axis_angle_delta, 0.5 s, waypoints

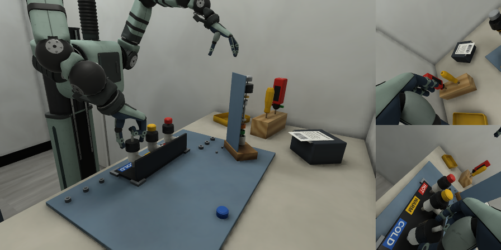R 407 -338 105, 1 0 -100, 49 87 1, 28, tips 12 11 105, 12 67 106, 6 36 62, -8 34 55. L 571 114 318, 0 0 -100, -100 0 0, 81, tips 13 10 103, 18 -89 104, 3 -89 105, -11 -90 102. Base. Camera 691 -817 352, -25 91 -34, 96 27 2

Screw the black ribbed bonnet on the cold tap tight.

right position: -0.1 0.0 0.0; rotation: 0.03 0.05 1.00 4.2; gripper: 2.6; thumb: 0.0 0.2 0.0; index: 0.0 -0.2 0.0; middle: 0.0 0.0 0.0; ring: 0.0 0.0 0.0
left position: 0.0 0.0 0.0; rotation: -0.91 -0.42 -0.04 0.1
base: 0.0 0.0 0.0
